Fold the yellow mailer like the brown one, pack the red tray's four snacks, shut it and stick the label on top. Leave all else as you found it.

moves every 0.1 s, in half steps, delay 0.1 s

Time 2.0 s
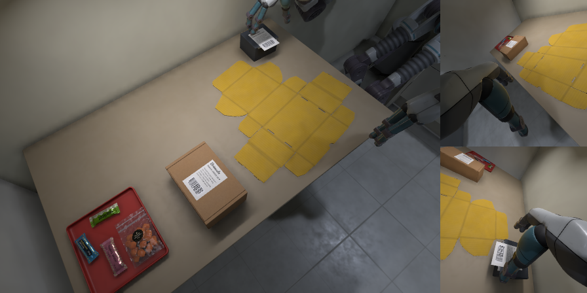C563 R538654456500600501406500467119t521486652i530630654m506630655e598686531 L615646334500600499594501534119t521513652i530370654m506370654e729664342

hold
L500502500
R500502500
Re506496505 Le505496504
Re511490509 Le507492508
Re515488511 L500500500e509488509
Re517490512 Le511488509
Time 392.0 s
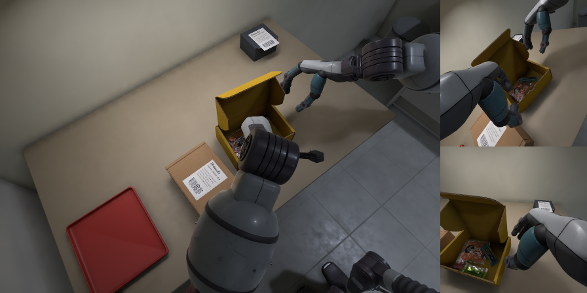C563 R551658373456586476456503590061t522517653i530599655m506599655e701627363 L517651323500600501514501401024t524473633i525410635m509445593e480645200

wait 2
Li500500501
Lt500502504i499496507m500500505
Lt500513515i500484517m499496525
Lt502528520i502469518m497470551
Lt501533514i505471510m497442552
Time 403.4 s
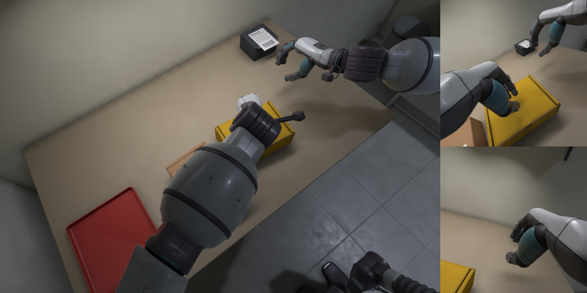C563 R549655408458586529464455582040t521528653i530589655m506589655e697629364 L518659349524597510524504403016t521460653i530424654m505423654e460598213

R507490600542504499500e497510497 L450490495512536492500
R505492599544504500500e492516494 L449492492510536492500
R503502594543504502500e488526488 L448490494510536492500
R500532581541504507500e480550477 L447492496510534492500
R494564566537504510500 L452492495510532492500e503520493
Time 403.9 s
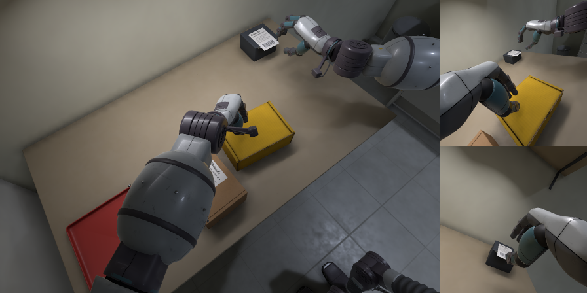C563 R551652432459572557465431563041t521527653i530589655m506589655e696632363 L507657348532594510496512401017t521460653i530423655m506423654e459595207

R488588545531502514500 L470496497507522494500e502516496
R485586528526500514500
R490568513517500510500 L500500500
R495538506510500507500
hold
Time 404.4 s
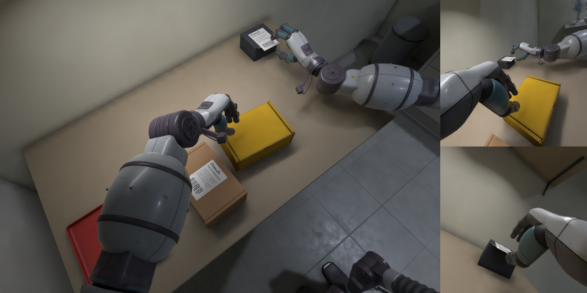C563 R548669444455552572472415544041t521527653i530589655m506588655e688650353 L501656347537592509481517403017t521460653i530423655m506423654e459598206

R499510497
hold
R500502500
hold
R500500500
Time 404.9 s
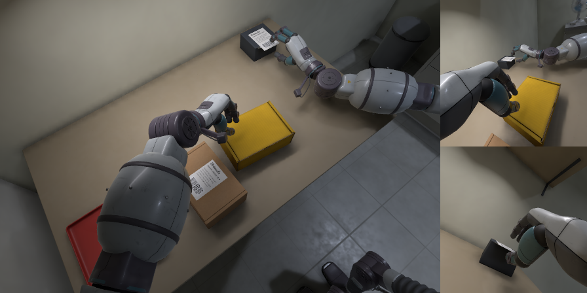C563 R548671444454550573473413542041t521527653i530589655m506588655e687651352 L501655347537592509481517403017t521460653i530423655m506423654e459598206

R496504505t500503500i500497500m500496500
R492510514t500505500i500495500m500494500
R486512520i500495500
R485516524t500504500i500495500m500494499
R485514524t500503500i500495500m500494500e473500505
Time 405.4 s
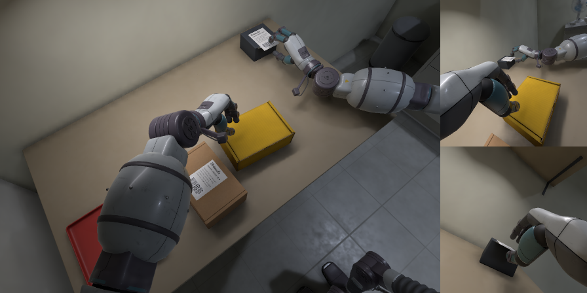C563 R546673447454550573473413542031t521532653i530584655m506583655e682653352 L501655347537592509481517403017t521460653i530423655m506423654e459598206

R486514522t500503500i500495500m500495500e473498505
R488508517t500504500i500495500m500495500
R495508506t500504500i500495500m500494500
Rt500504500i500495500m500495500
Rt500504500i500495500m500495500
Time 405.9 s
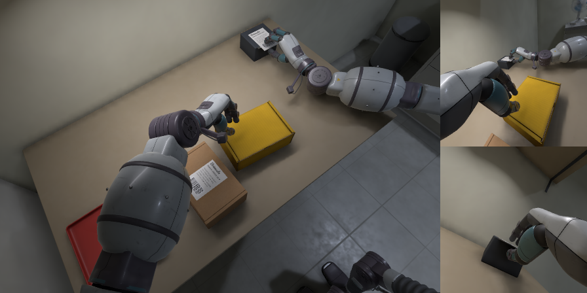C563 R543675451454550573473414542018t521537653i530576655m506574655e678652353 L501656347537592509481517403017t521460653i530423655m506423654e460598206

Rt500504500i500495500m500494500
Rt500504500i500495500m500495500
Rt500504500i500494500m500499500
Rt500504500i500494500m500500499
Rt500504500i500495500
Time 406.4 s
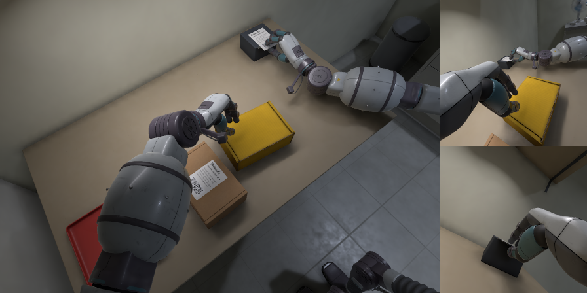C563 R543675451454550573473413542006t522543653i530569655m506570655e679652353 L501655347537592509481517403017t521460653i530423655m506423654e460598206

Rt500504500i500499499
Rt500505500
R499502502t500506500
Rt500502499i500497499
Rt500506498i499493498m500497499
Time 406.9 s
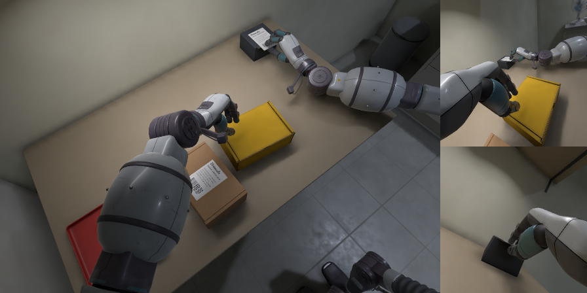C563 R544675451454550573473413542003t522546654i530569655m506570655e679652353 L501655347537592509481517403017t521460653i530423655m506423654e460598206

R498490504t501510496i499489497m500495498
R499474502t501514495i499489496m500495498
R503454497
R508436488496500498500i500490496m501496498e527472519
R514416480493500497500e539456526
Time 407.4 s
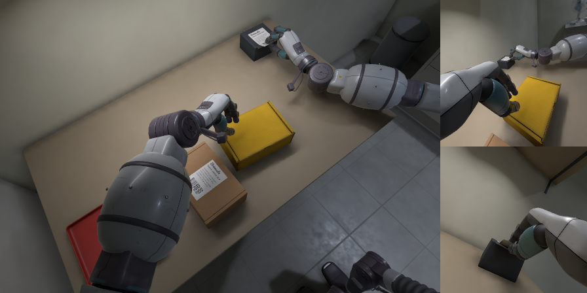C563 R544669451454550573473414543000t521550652i529566654m506568654e681649355 L500656347537592509481517403017t521460653i530423655m506423654e459598206

R517402473492500494500t501510497e543444531
R512412455490500493500m500496498e541448525
R503432435492500494500e530466516
R491460414e514490504
R480478399498502499500e501510494
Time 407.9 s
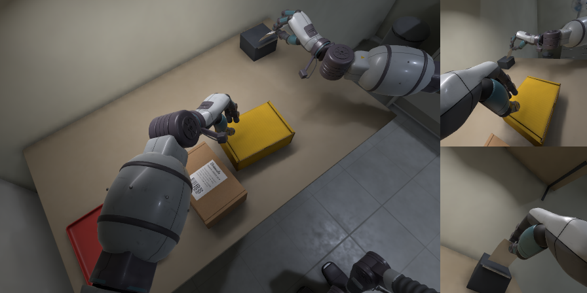C563 R546649441456557570470418548000t522550652i530566654m506568654e689640360 L501655347537592509481517403017t521460653i530423655m506423654e460598206

R475490392e488522488
R472494388500502500500e480528486
R474494389e474532484
R472494388500502500500e468536483
R473494391500504500500e463536481
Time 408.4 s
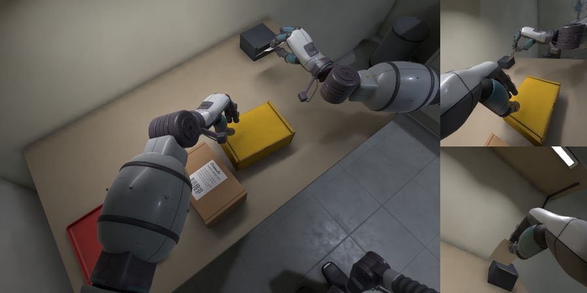C563 R540646414458557570470418549000t522550652i530566654m506568654e687645357 L501656347537592509481517403017t521460653i530423655m506423654e459598206

R474494389e457538478
R474494389500502500500e454540477
R474496389500502500500e448542474
R473492391500504500500e443542472
R474492389e438542467
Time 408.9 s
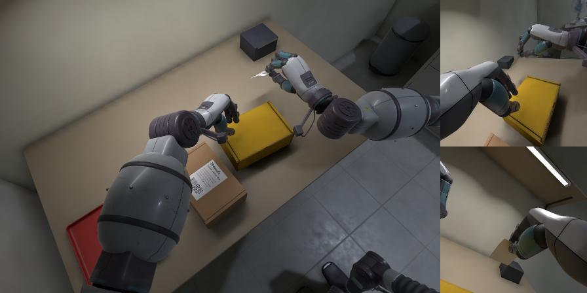C563 R533644382459557571472418550000t522550652i530566654m506568654e673657350 L501655347537592509481517403017t521460653i530423655m506423654e459598206

R472494388e435542464
R472496388500502500500e432542460 L500502500
R472496397e431538460 L498502499
R474500407500502500500e435534459
R475514438e453526468
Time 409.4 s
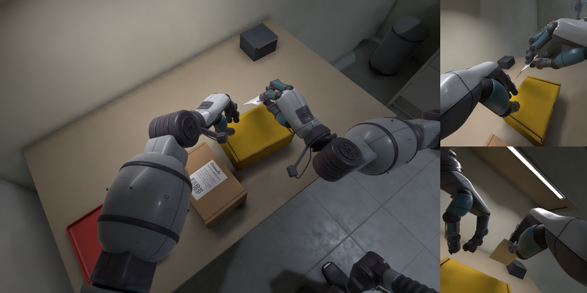C563 R526642354460557572473418550000t522550652i530566654m506568654e657667340 L500656347537592509481517403017t521460653i530423655m506423654e460598206

R477532483500502500500e480514482
R483536512 L502500501
R492520514
hold
hold
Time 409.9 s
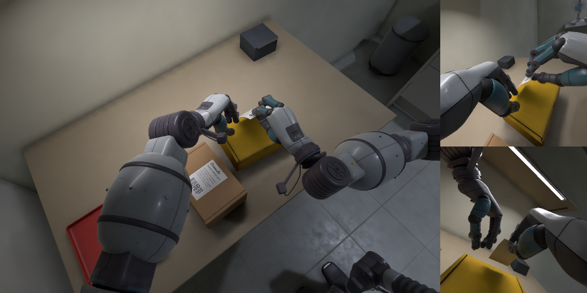C563 R521648350461557573473418550000t522550652i530566654m506568654e654669338 L501656347537592509481517403017t521460653i530423655m506423654e459598206

hold
hold
R502522496 L502504505
R504542491502500501500 L505506509
R506552487504500502500e520512485 L508508510
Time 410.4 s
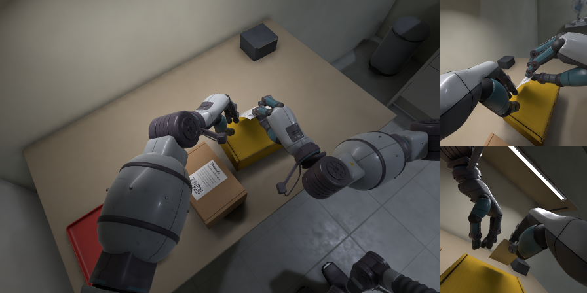C563 R521649350461557572473418550000t522550652i530566654m506568654e654670337 L501656347537592509481517403017t521460653i530423655m506423654e460598206

R507548485505500502500e518508489 L506506511
R509544484505500502500e518510489 L506508511
R510544483507500503500e518514484 L510512511
R510542483506500505500e516512483 L527516519
R508538482505500502500e513510486 L545520527
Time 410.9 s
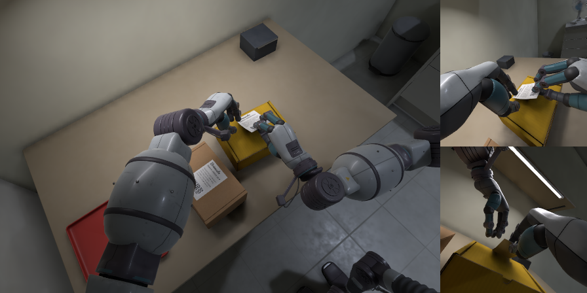C563 R524662345460552575475415546000t522550652i530566654m506568654e660673332 L503658350537592509481517403017t521460653i530423655m506423654e460599211

R507524490504500502500 L557526530
R503510497 L555528529
L538528522
L525532512
L515532507
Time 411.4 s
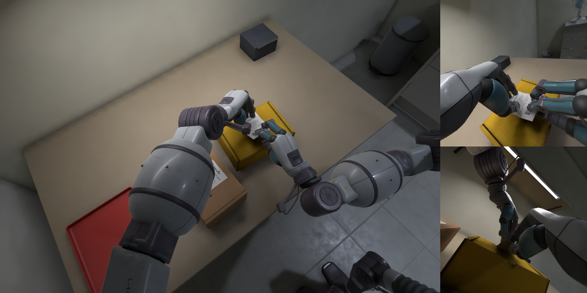C563 R525666344459550576477413544000t522550652i530566654m506568654e661674331 L515664357537592509481517403017t521460653i530423655m506423654e462602218

L511528505e504508511
L505524502t500502501
L504522500t500504502
Lt499506502m499499501
Lt499508502m499498502
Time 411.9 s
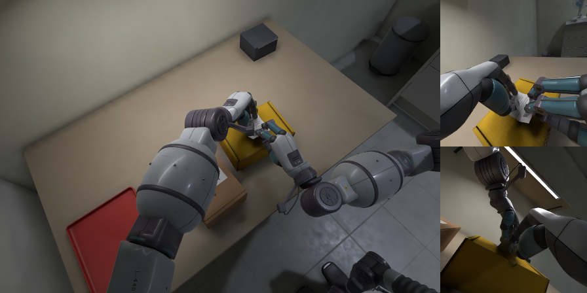C563 R525667343459550576477413544000t521550652i530565654m506567654e661674331 L517668358537593509481517403011t522456652i530423655m506425653e463603220

Lt499509502
Lt499510502m499497502
Lt499511502
Rt502508498i500494498 Lt499512503m500496503
R497498501498500499500t501503499i500498499m500499499 Lt499512503m500495503
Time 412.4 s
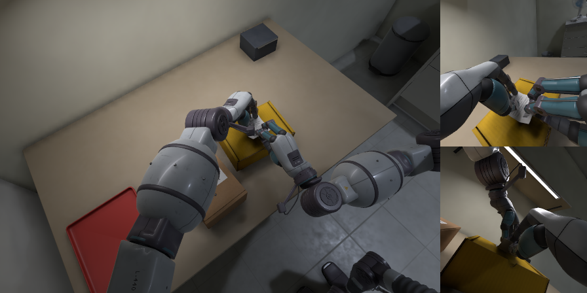C563 R525666343459550576477413544000t521550652i530565654m506567654e661674331 L517668358537593510481518403011t522456652i530423655m506425653e463603220

R498496504t500499500i500501500m500501500 Lt499513503
R498496504496500498500 Lt499514503m500494503
R500496504i500501500m500501500 Lt499515503m499493503
R500496504496500498500t500500499i500501500m500502500
R501496503495500496500t500498499i500503500m500504500 Lt499516503m499492503
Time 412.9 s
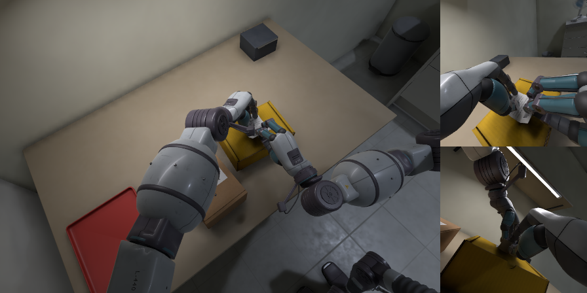C563 R525666344459552575476414546000t521547653i530567654m506568654e661674331 L517668359537593510481518403012t522457652i530423655m506426654e463603220

R503494497486500492500t499493499i500508500m500507500 Lt498517503
R505494489477500487500t499493500i500508500m500506501 Lt498518503m500492503
R509492480472500485500t499494500e489502495
R514490474475498487500t499497500e489502495 Lt496517503
R519490463484498491500e495508491 Lt494514502m500496502
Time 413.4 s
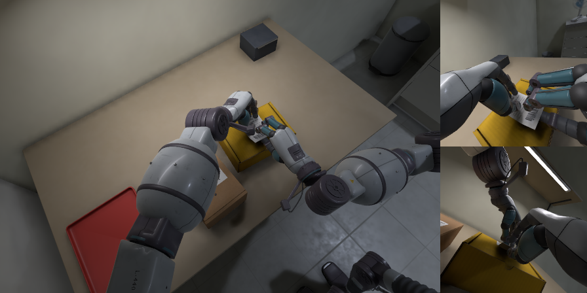C563 R526665342464565567470424557017t522538653i530575654m506575654e660675331 L517667359537592510481518403019t525462654i530423655m506421655e463603221

R522494457493500497500t499500500e500514485 Lt492510501m500498501
R518492466 Lt489504500m500499501
Rt498500500 Lt488496499m499500501
Rt499502500 Lt487492498m499501500
R497504503 Lt486490498m500502500
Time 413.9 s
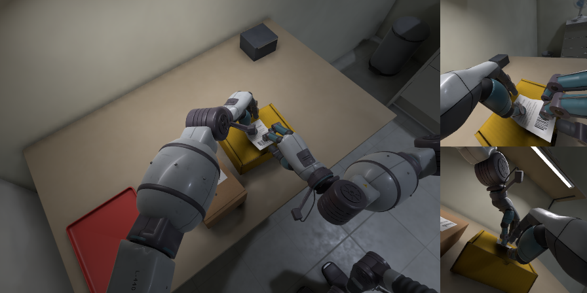C563 R531663334466570562467429562018t521537653i530576654m506575654e660676328 L517667358537592509482517403034t531476656i530423655m505419656e462603221

Lt484487497m500503500
Rt500501500 Lt483485496m500504499
R496504505 L497524501t482484496m500505499
R495506506 Lt485485496
R495506506 Lt487486496m500504499
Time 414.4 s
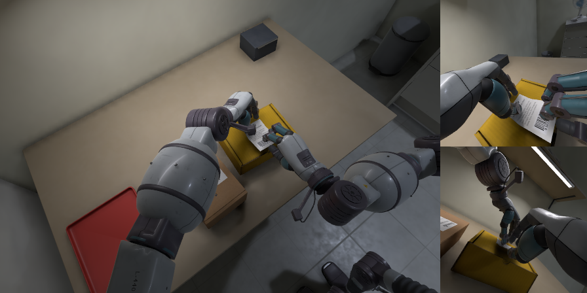C563 R530664334466570562467429562016t521540653i530576654m506575654e659676328 L517667358537593508481516403022t521465654i530423655m505422655e462603221

R495504506
Lt495495498m500502499
hold
Lt499502501
Lt501505502m500499501
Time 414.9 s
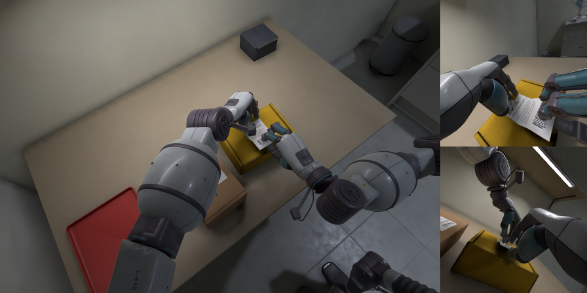C563 R530664335466571562467429562015t521540653i530576654m506575654e659676328 L518668358537593510481518403007t512452650i530423655m506425653e463603221

Lt502507503m500499502
Lt504509503
Lt505511504m499498502
R500504500 Lt507512504m499497502
Lt506513504m499496502
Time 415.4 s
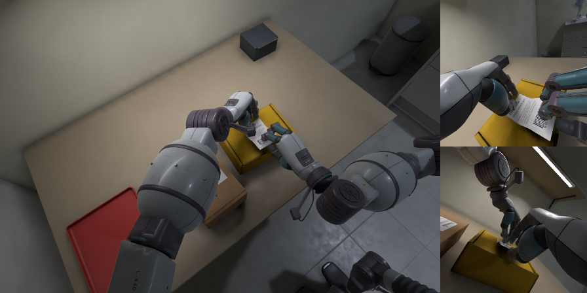C563 R530664335466571562467429562015t521540653i530576654m506575654e659676328 L517668359537593510481518404008t517453651i530423655m506426653e463603220

R501504498 Lt506514503
Lt504514503m499496502
R499502497 Lt502513503m499495503
R499502497 Lt500512502
R501504498
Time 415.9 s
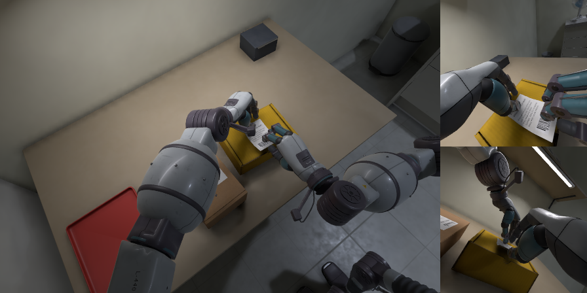C563 R530664334466570562467429562015t521540653i530576654m506575654e660677328 L517668358537592510481518404014t524459653i530423655m506425654e463603220

R500504500 Lt498511502m499494503
R500502500
R499502497 Lt496510502m499493503
hold
R500504500 Lt495510502m499492503
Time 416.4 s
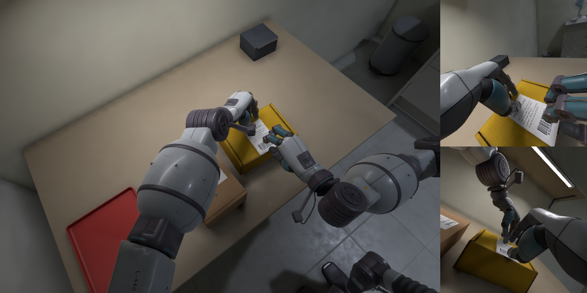C563 R531664333466571562467429562015t521540653i530576654m506575654e660677327 L517668358537592510481518403016t524461653i530423655m506425654e463603220

R500504500 Lm500492503
R501504498 Lt494511501
hold
R500502500 Lt493511501m500493503
R500502500 Lt492510501
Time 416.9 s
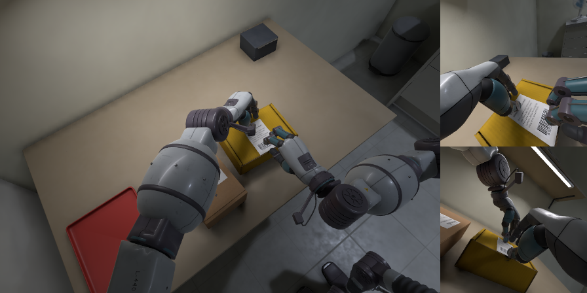C563 R531665332466571562467429562015t521540653i530576654m506575654e660677327 L517668358537592510481518403017t524461653i530423655m506424654e462603220

R501504498
Lt491510501
hold
Lt491510501
Lt490510501
Lm499494503
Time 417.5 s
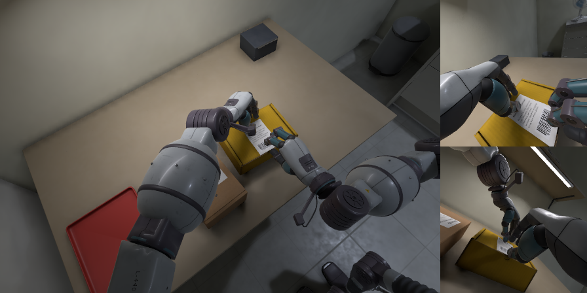C563 R532665332466570562467429562015t521540653i530576654m506575654e661678326 L517667358537592510481518403018t523461653i530423655m506423654e462603220

hold
R497500501 Lt490509501
hold
Lm500495502
Lm500496502
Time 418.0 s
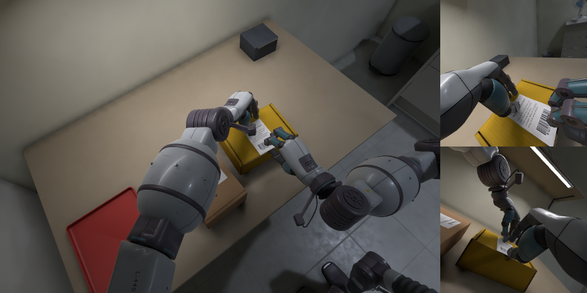C563 R532665331466570562467429562015t521540653i530576654m506575654e660678326 L517667358537592509481517403019t521462653i530423655m505422655e462603220

Lt491508501
Lm500497502
R516496509t500497500i500504500m500504500e515492511 L498514499500504500500t491512501i500497500m500493501
R547482522498500499500t500493500i500507500m500508500e546482523 L499496497500508500500t491516500i500493500m500488501
R574472540495500496500t500490500i500510500m500510500e574472536 L500486496500520500500t492518500m500488500
R579476558492498494500t500489500i500511500m500511500e587462542 L501488492499536502500t495516500m500498499
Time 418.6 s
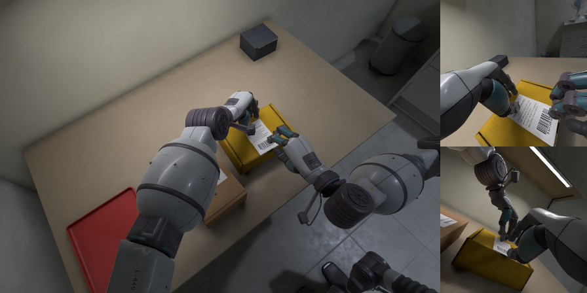C563 R536663333466571562467429562022t521537653i530579654m506579654e664676329 L517667358537593508479517404027t518465654i530420655m506415656e462603221

R577484568489498495500t500489500i500511500m500511500e592456544 L506494492497548501500t504500500m500504499
R574488573489498495500t500489500i500511500m500511500e595448543 L508496493497552501500t507492500m500505499
R574488573490498493500t500491500i500509500m500509500e595442541 L509498491498552499500t507490500m500503499
R575486572490500493500e594434539 L507498490498552499500
R577486568488500492500e594428534 L507502490497548501500
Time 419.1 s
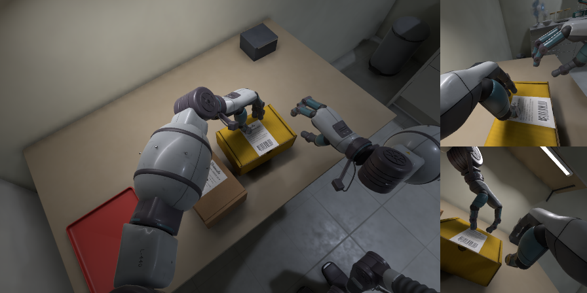C563 R558658352469578554462438568057t521519653i530597654m506597654e693660342 L519665355536593491440515421034t520471654i530416655m506415655e467609232

R577486568488500492500e596422531 L505504494497540501500
R577486568486500492500e597414529 L504514495497528501500
R578486566486500492500e597406524 L503524497497516501500
R563488555489500495500e578418516 L501524498
R533494528
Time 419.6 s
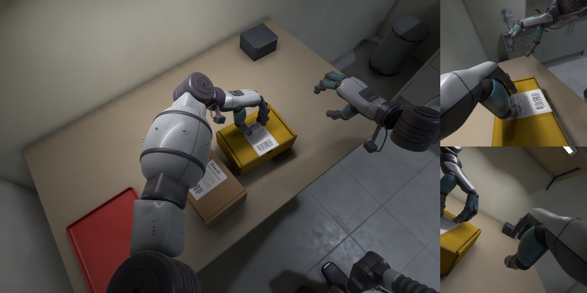C563 R579654369475586545458449575060t521518653i530598654m506599654e717638348 L519667353531593481422514440032t522468654i530416655m506415655e470610240

R509500509 L502508496t499500500
L505492494
L510482483501506498500
L519482469501512498500
L522494462500514500500
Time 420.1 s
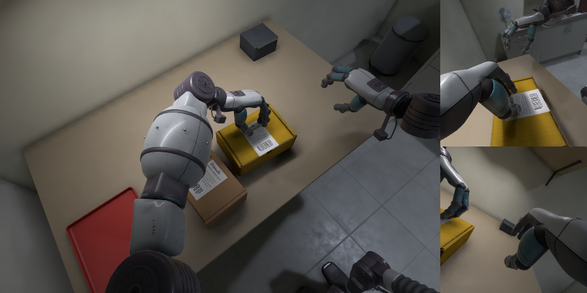C563 R581654371475587544458450576060t521518653i530598654m506599654e719637348 L521665351530593480420513442032t521468653i530416655m506415655e469609239

L517510468500512500500
L508518482e500502496
L502524495
L500520500
hold
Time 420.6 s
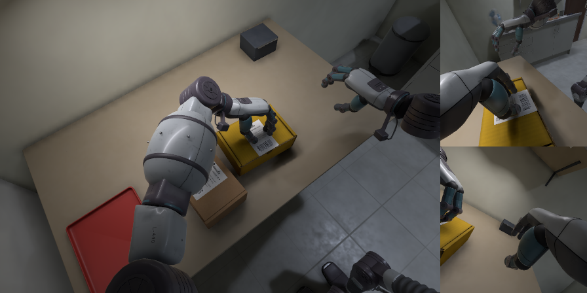C563 R581654371475586544458450576060t521518653i530598654m506599654e719636348 L524668345529593478416513447031t522468653i530416655m506415655e469610237

L503506497498502499500
L505488494
L511478485501504498500t500502500
L517480468501508498500t500501500
L523498460500510500500
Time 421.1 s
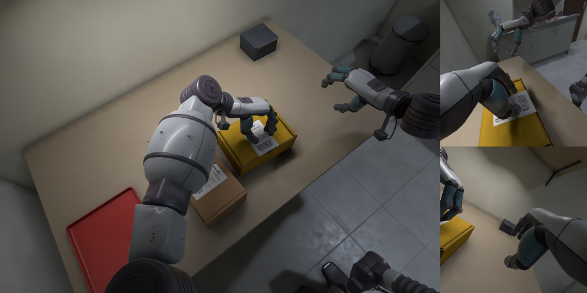C563 R581654371475586544458450576060t521518653i530598654m506599654e719637348 L525666344528593477415513449032t521468653i530416655m506415655e469609236

L517510468500508500500e495502487
L509518484e498502495
L502522496
L500522500
hold
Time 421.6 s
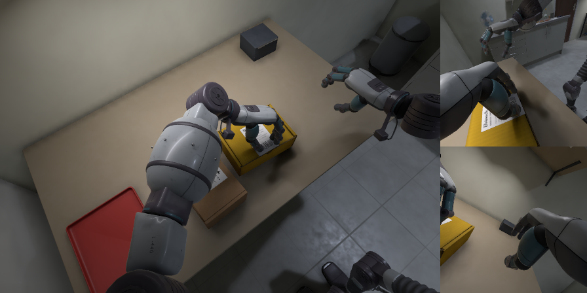C563 R581654371475586544458450576060t521518653i530598654m506599654e719637348 L528668337527593476412513454032t521469653i530416655m506415655e468610233

hold
hold
hold
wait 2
R500498500
hold
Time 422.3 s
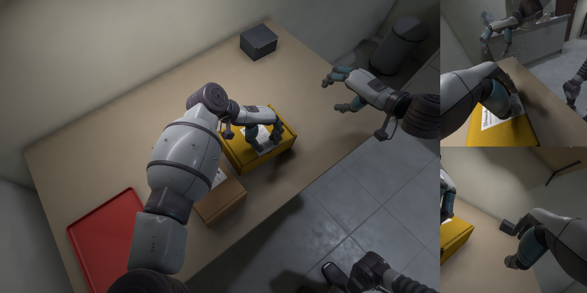C563 R581654371475586544458450576060t521518653i530598654m506599654e719637348 L528668337526593476412513454031t522468653i530416655m506415655e468610233

Lt498502501
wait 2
L503510499498502499500t498502500
L503510499497502503500
L503510499498502505500
L503510499498502504500t498503500
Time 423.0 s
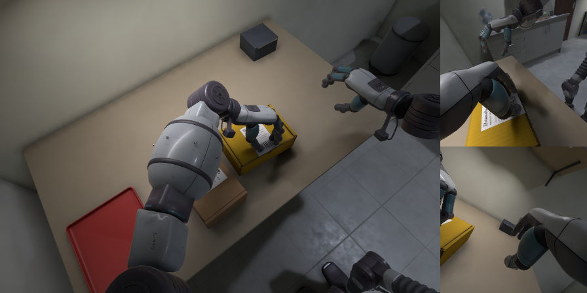C563 R581654371475586544458450576060t521518653i530598654m506599654e719637348 L528668337523594474412510454032t522468653i530416655m506416654e468609235

L500508500499502502500
L500508500
hold
Lt498502500
L498502499
L493474497498494499500t497501501
L485442495498488499500m500499502e483470475
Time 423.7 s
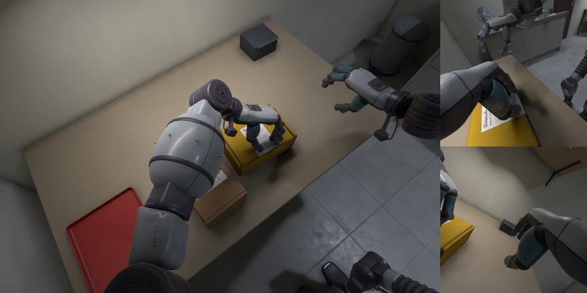C563 R581654371475586544458450576060t521518653i530598654m506599654e719637348 L528668337523594474411509455033t520470653i530416655m506416654e468609234

L468434492501476498500t501499500m500500501e477464454
L459450488503468497500m500501500e477474435
L451462487503462497500m500501499e478482424
L452462489504460495500t501499500e480482423
L453462487504460495500
